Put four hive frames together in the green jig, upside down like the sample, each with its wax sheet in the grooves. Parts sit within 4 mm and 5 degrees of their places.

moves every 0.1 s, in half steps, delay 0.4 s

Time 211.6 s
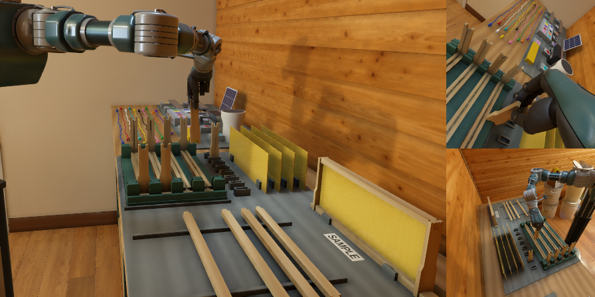C515 R477558594500600501475499597004t515535624i524555626m505555625r490542556l478542551e460502497

R497506390
R497506390
R499508391499500502500
R500508395
R500506410
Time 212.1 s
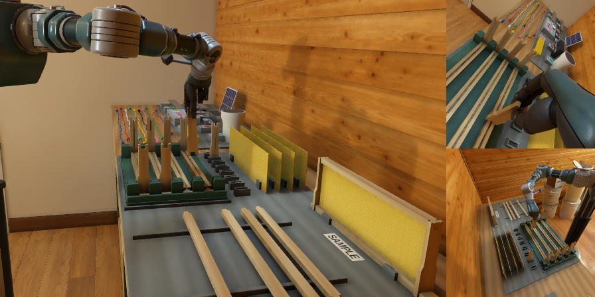C515 R477560564500600502475498597004t515535624i524555626m505555625r490542556l478542551e442502476

R498506428
R499510458
R500514481
R499510496
R500504500
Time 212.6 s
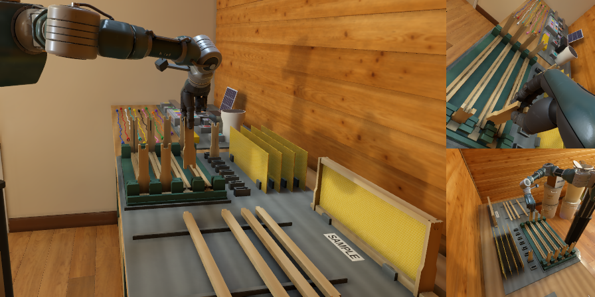C515 R477562537499600503475497597004t515535624i524555626m505555625r490542556l478542551e425503464

Rt500516494i498491496r500501499
hold
hold
hold
R498498506
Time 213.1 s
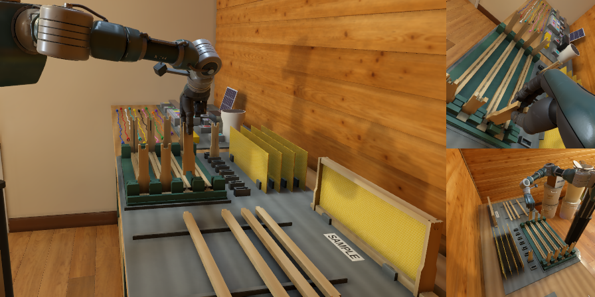C515 R477564532499600502475497597004t515535624i524555626m505555625r490542556l478542551e422503462

R499498508
hold
R499500504
hold
hold
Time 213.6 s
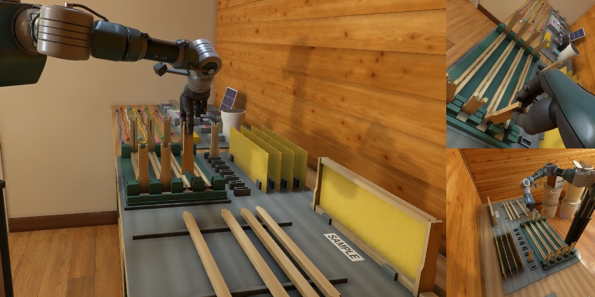C515 R477564533499600502475498597004t513535624i523554625m505555625r490543556l478542551e422503462

R497500503500502500500
R497500503501504498500
R497502501501508498500
R497504501500508500500t503516494e496508499
R497510501
R497514501498502499500
R499516502
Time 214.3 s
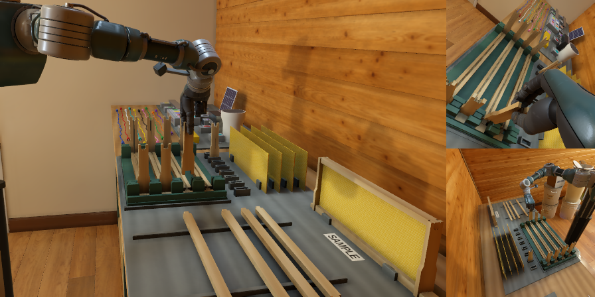C515 R477564533500600502476498597004t513535624i523554625m505555625r490543556l478542551e422503462

R499516504
R499520504
R497524501
R497530501
R499534502
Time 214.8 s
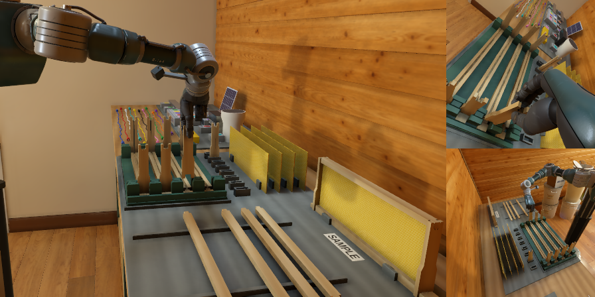C515 R477567533500600502480498598004t514535624i523554625m505555625r490543556l478542551e421504462

R499530502
R499524502
R497520501
R497516501
hold
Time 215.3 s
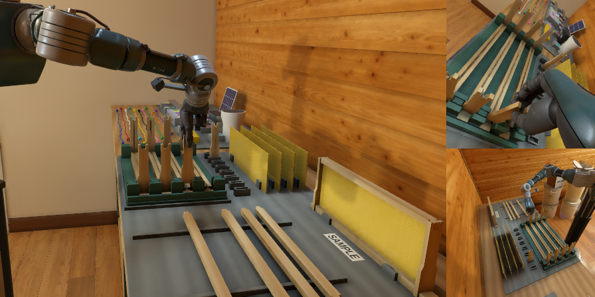C515 R477575533500600502480498598004t514535624i523554625m505555625r490543556l478542551e422505462

R497502503
hold
R499502502
Rt501512496i499494498m500494498
Rt500504499i500498499m500498499
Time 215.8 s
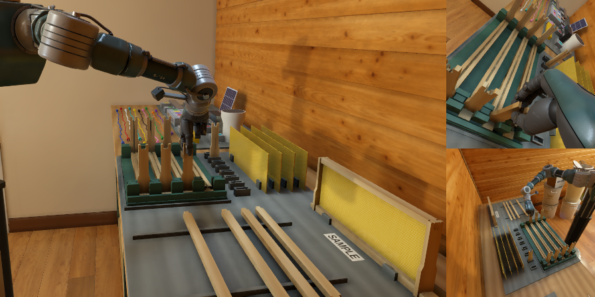C515 R477579533500600502480498598004t514535624i523554625m505555625r490543556l478542551e423506463

R497500501t500499500i500501500m500501500
Rt500499500i500501500
Rt500499500i500502500m500502500
Rt500498500i500503500m500503500
Rt500494500i500508500m500508500r500499501l500499501
Rt501489500i500513500m500513500r500497503l500499504
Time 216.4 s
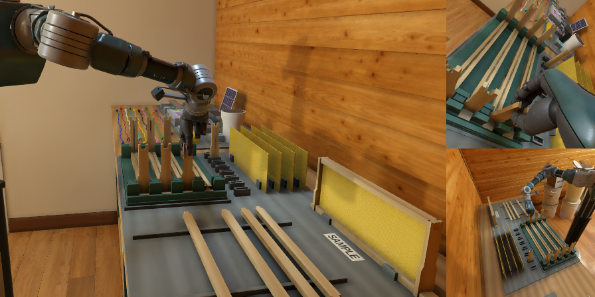C515 R477579533500600502480498598007t514533624i524555625m506556625r490543556l478542551e423506463

R499496502i500513500m500512500r500500505l500499503
R499488502t501495500r500499504l501499506
R499476502m501503500r500500506l501499504
R497456503r500499505l501499504
R497444503500502500500r500500504l500500502
R499454508500506500500l500500501
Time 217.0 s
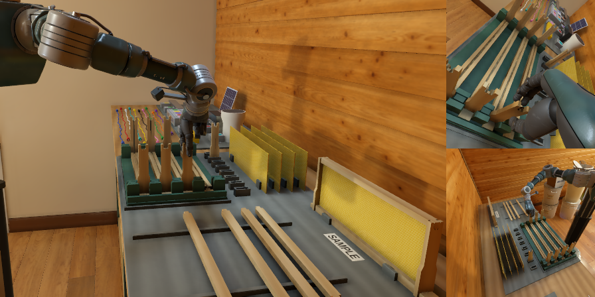C515 R477579533500600502480498598029t514524624i524567625m506568625r490541559l478540554e423506463

R501472517500512500500r500500501l500500501
R504488527500522500500
R506498533500530500500
R507502538500534500500
R506502542500536500500
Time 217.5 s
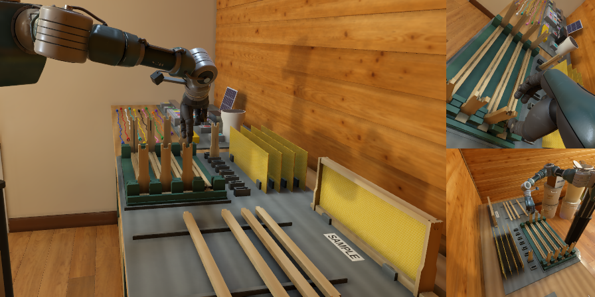C515 R477569534500600502482498598034t515522624i524571625m507571625r490541565l479539559e421504462

R505502544500538500500e513482506
R505502544500538500500e518480510
R507502542500538500500
R507502542501540498500
R505502544501540498500
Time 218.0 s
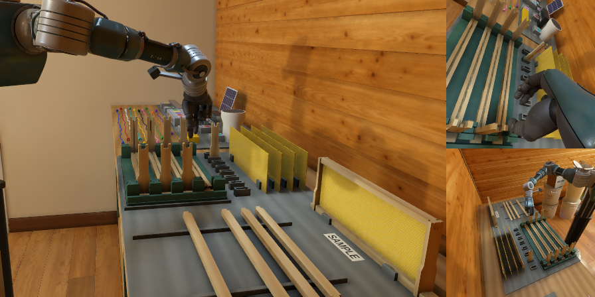C515 R478568542500600502509498600034t515522624i524571625m507571625r490540566l479539560e422500462

R505500544500538500500e534480524
R505500544500538500500e532502519
R507502542500540500500e534518519
R507500542502540501500e534530519
R507500544503540499500
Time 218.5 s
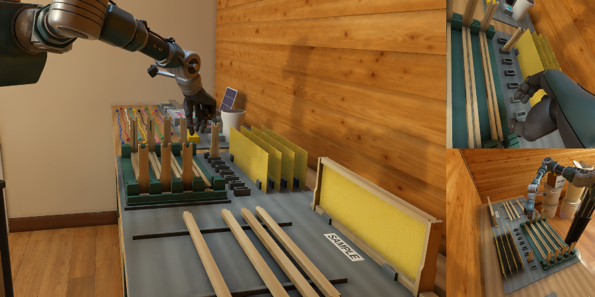C515 R481569553501600501543498590034t515522624i524571625m507571625r490540566l479539560e428491467

R506500542501540498500
R506500542500540500500
R506500542500540500500
R505500544500540500500
R505502544500538500500
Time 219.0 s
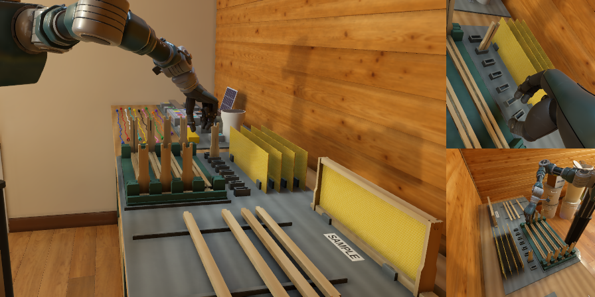C515 R483569564501600502571498570034t515522624i524571625m507571625r490540566l479539560e438496472

R505500544500538500500
R506500542500538500500
R506500542501538498500
R504500541500538500500
R504500541500538500500
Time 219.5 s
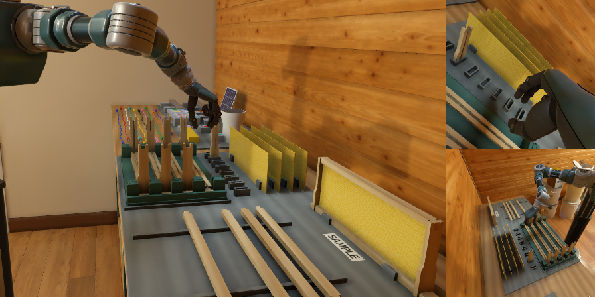C515 R485569575501600501591499541034t515522624i524571625m507571625r490540566l479539560e451501484

R504498541500538500500
R502498540500538500500
R502498540500538500500
R502500539500538500500
R504500539500538500500
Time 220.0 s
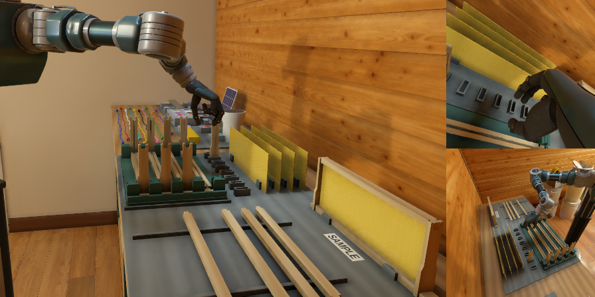C515 R487570586501600500600499507034t515522624i524571625m507571625r490540566l479539560e463503503

R504498539500538500500e514502574
R504498541500538500500e511498571
R504498541500538500500
R504498539500538500500
R504498539502538501500
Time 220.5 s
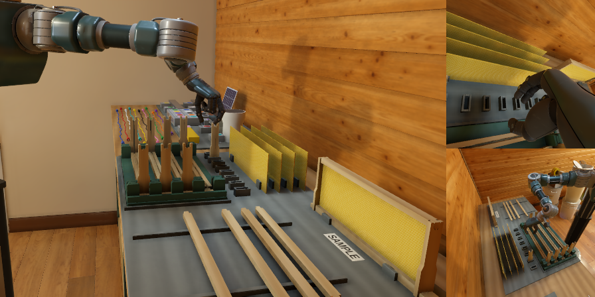C515 R489570597501600500596499471034t515522624i524571625m507571625r490540566l479539560e470506523

R502500539500538500500
R502500539500538500500
R504498541500536500500
R504498539500536500500e489502568
R502498539500538500500e486494571
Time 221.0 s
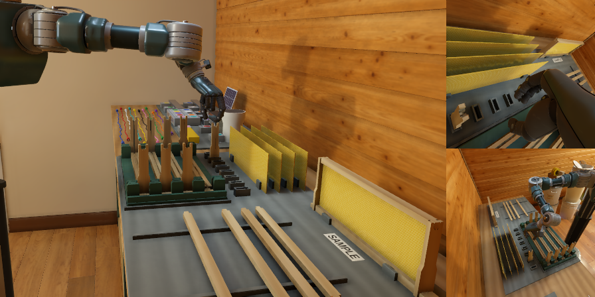C515 R491570608501600500580500439034t515522624i524571625m507571625r490540566l479539560e472507542

R504498539502538501500e483484572
R504498539500536500500e479484567
R503498537500534500500e476494568
R502502528500528500500
R500506519500520500500
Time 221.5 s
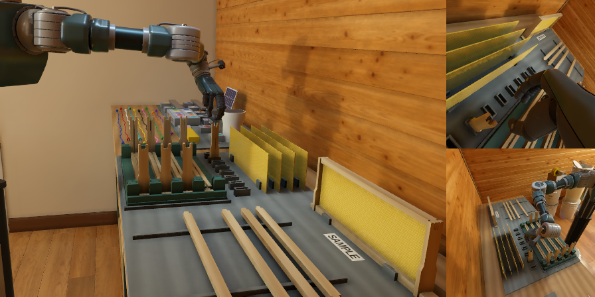C515 R493570619500600499554499416034t515522624i524571625m507571625r490540566l479539560e469508560

R499514510500512500500
R497518503
R496512499
R498502499
hold
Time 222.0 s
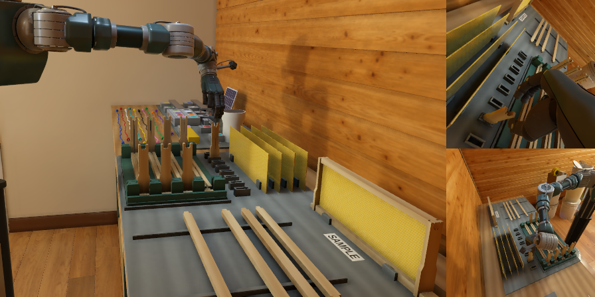C515 R495571628500600499528499404034t515522624i524571625m507571625r490540566l479539560e464507575

R496498499
R496500499t500502500i500498500m500497500
R497508497t500504500i500496500m500495500
R497518495m500495500
R497530495501502498500t500504500i500496500m500495500
R497538495t500503500i500496500m500495500
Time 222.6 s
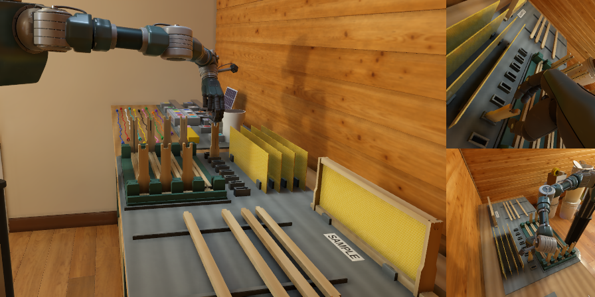C515 R495573628500600499526500403034t515522624i524571625m507571625r490540566l479539560e463508577

R497534497t500503500i500496500m500495500
R496524499t500503500i500496500m500495500
R496510499t500503500i500496500m500495500
R496502499t500503500i500496500m500495500
Rt500504500i500496500m500495500
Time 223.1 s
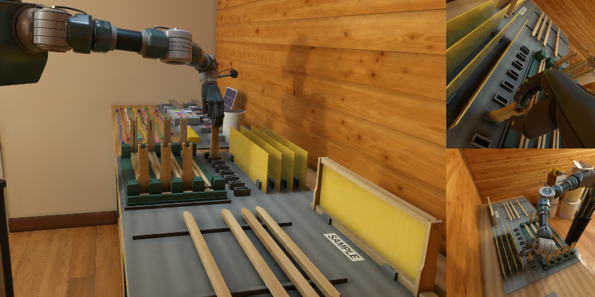C515 R495580628500600500525500403023t515527624i524566625m507564625r490540566l479539560e463511577

Rt500504500i500496500m500495500
Rt500504500i500496500m500494500
Rt500499500i500495500m500499499
Ri500495500
R496498499i500495500
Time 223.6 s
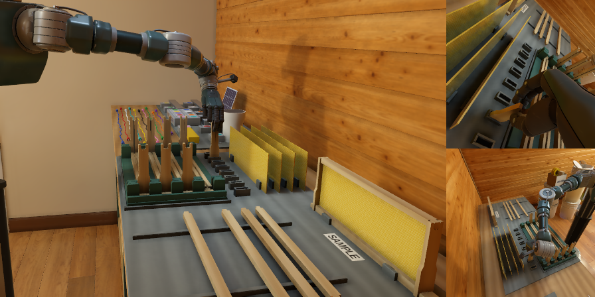C515 R495583628500600500525500403012t515532624i524560625m507557625r490540566l479539560e462513577

R496488499t500504499i500499499m499498499
R496474499t501512497i499498498m499495498r500500499l500500498
R497456497502498501500t502518495i498495497m499492497r500500497
R497446495502496501500t502518494i498493497m500492496l501500497
R497456489500492500500i498492497r500500497
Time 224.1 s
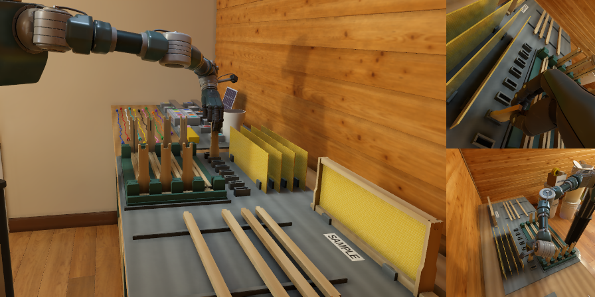C515 R495583628500600500525500403008t515531624i524554626m507555625r490540566l479539560e462513578

R495474482500484500500t501516495m499492496r500500497l501501497e514482477
R496486473500474500500e518482464
R496488467501468498500r500500497l500500498
R495490463501464498500r500500497l500500498
R496490461500462500500
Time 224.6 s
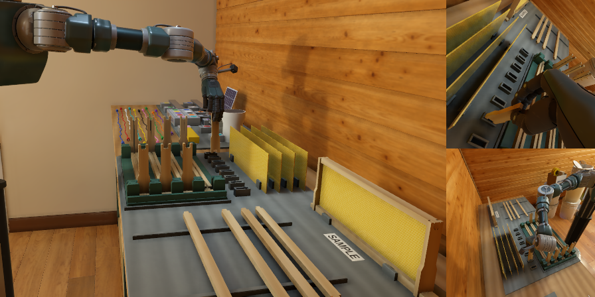C515 R495573627500600500529500404004t516534624i524555625m507554625r490540563l479539557e464509574

R498490461500462500500m500491496r500501498l500501498
R496490461498462499500
R496490461499462497500
R496490461501462498500r499501499l500501499
R496490461500462500500
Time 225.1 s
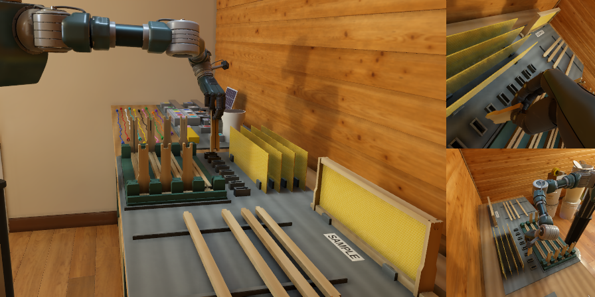C515 R495571618500600501555500417004t515534624i523555625m505554625r491540559l479540553e469505560

R496490461500462500500
R497490463500462500500t500516494r500501499l500500499
R497490463500462500500
R496490461501462498500
R496490459501462498500
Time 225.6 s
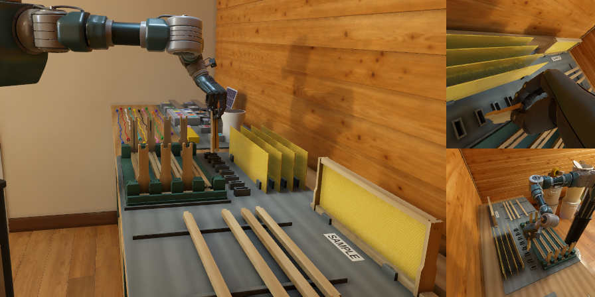C515 R494568608501600500581500441004t515534624i523554625m506553625r490542557l478541552e472503542

R496490461500462500500
R496492461500462500500
R496492461501462498500
R498492461501462498500
R498492461500464500500
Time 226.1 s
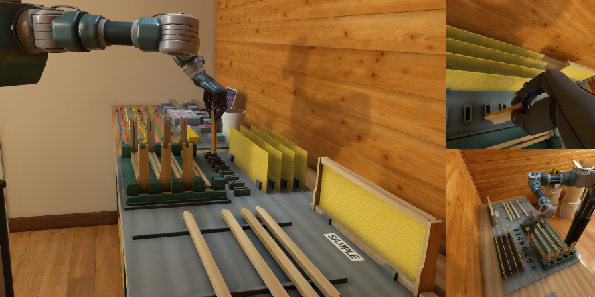C515 R494566598501600501596499473004t515534624i523554625m506553625r490542556l478541551e470502522

R496492461500462500500
R496494461500462500500
R496494459500462500500e455512431
R496496459500462500500e452514432
R496496461501462498500e452512439
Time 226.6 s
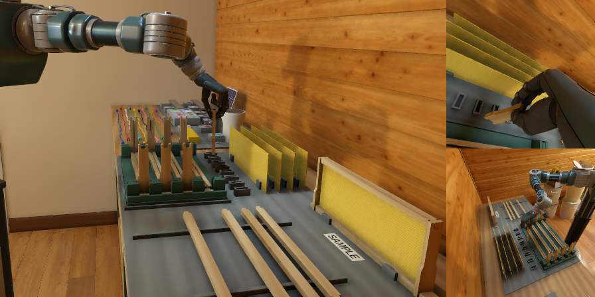C515 R494564588501600501600499508004t515534624i523554625m506553625r490542556l478541551e463503503

R496496461501462498500e453508445
R496496461500462500500t500515495m499490494r500501500
R496498461500460500500
R496498461500460500500
R496500461500462500500
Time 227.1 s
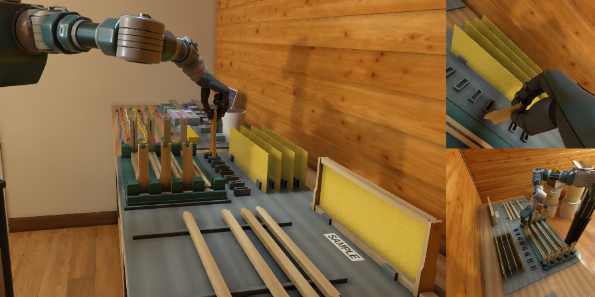C515 R493563578501600502591498542004t515534624i523554625m506553625r490542556l478541551e452506485

R496500461500462500500
R496500461500460500500e471502478
R496498461501460498500e473508481
R495498463501460498500e476512484
R495500463500460500500
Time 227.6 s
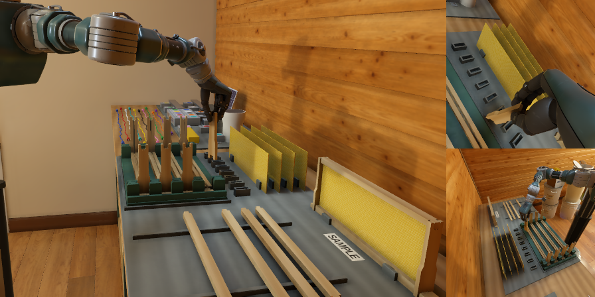C515 R493563567500600503570498571004t515534624i523554625m506553624r490543556l478541551e440506474

R495500463500460500500
R495500463498460499500
R495500463498460499500
R497500463500462500500i499493498
R497498463500462500500
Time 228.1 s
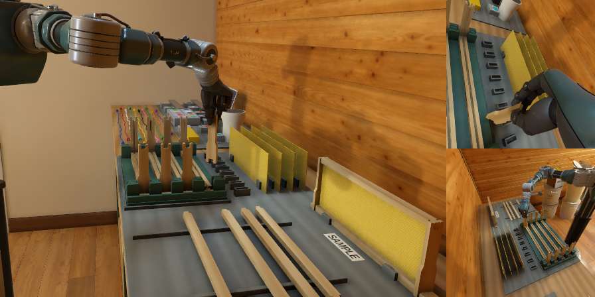C515 R492562557500600504541497591004t515534624i523554625m506553624r490543556l478541551e433507469

R496498465500464500500e506520506
R496498480501476498500e503514503
hold
hold
R497500501497500501500
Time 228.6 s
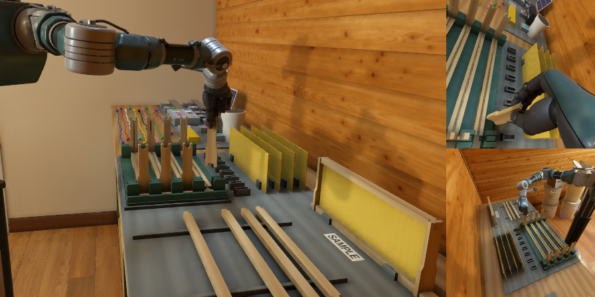C515 R492563546499600503507497600004t515534624i524554625m506553624r490543556l478541551e432510468

hold
hold
hold
hold
hold
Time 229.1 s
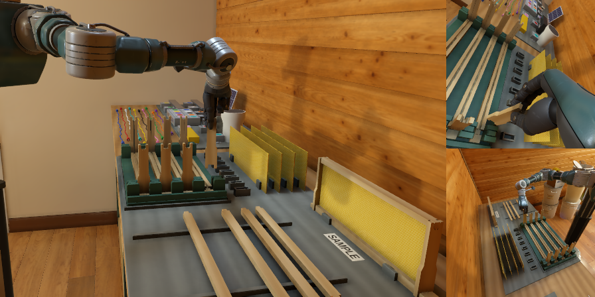C515 R491563543499600503496497600004t515534624i524554625m506553624r490543556l478541551e432512468

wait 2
R496498486501484498500
R497498472501470498500
R497500470500470500500
R497502478500476500500
R498508487500486500500
R498512493500494500500
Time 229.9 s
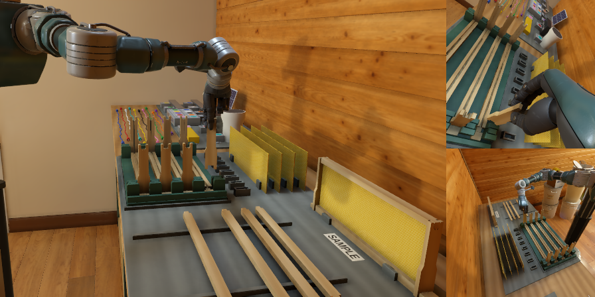C515 R491563541500600503488497599004t515534624i524554625m506553624r490543556l478541551e432512468

hold
R497502501
hold
hold
R495500503497498501500
